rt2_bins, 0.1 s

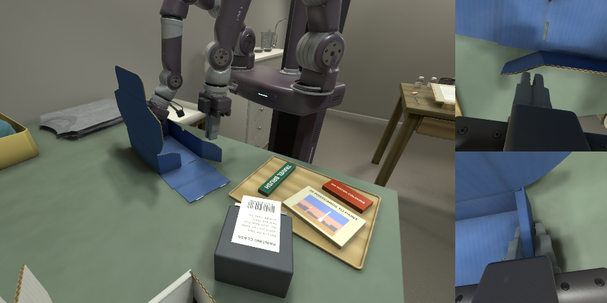R 517 -131 26, 58 6 -81, 11 -99 1, 13. L 366 88 85, 10 -2 -99, 9 -100 3, 5. Base. Camera 664 596 379, -50 -70 -52, -82 57 2

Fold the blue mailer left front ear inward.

0 128 128 128 128 128 128 237 127 128 118 128 128 128 235 128 128 128
